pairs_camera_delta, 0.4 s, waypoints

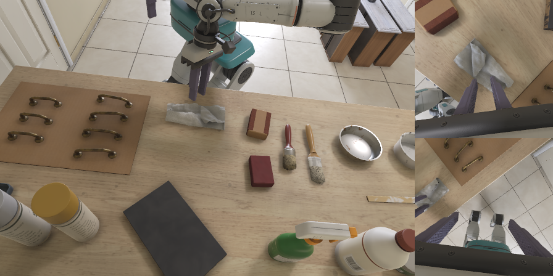R -203 -402 749, -8 55 83, -65 -66 38, 128. L -31 -141 798, -15 68 71, -63 49 -60, 33. Camera 666, 8 -55 -83

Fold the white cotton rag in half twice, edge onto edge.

R: position x=+0 y=+0 z=+0 | L: position x=+2 y=+6 z=-30 rotation rx=+2.1 ry=+24.9 rz=+26.9 grip=+9
